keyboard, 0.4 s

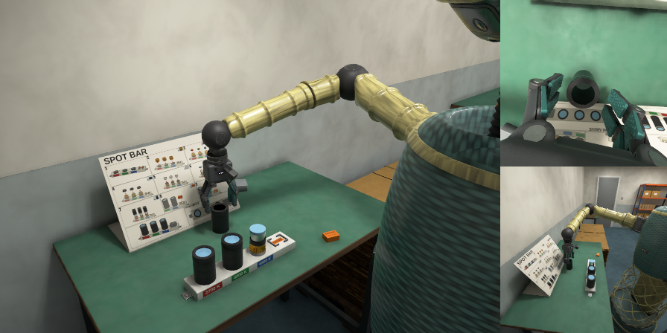R -102 594 1039, 0 100 1, -90 0 -43, 78. Base. Camera 1496, 0 41 91, 100 0 0

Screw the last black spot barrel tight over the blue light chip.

> f21 w1 x28
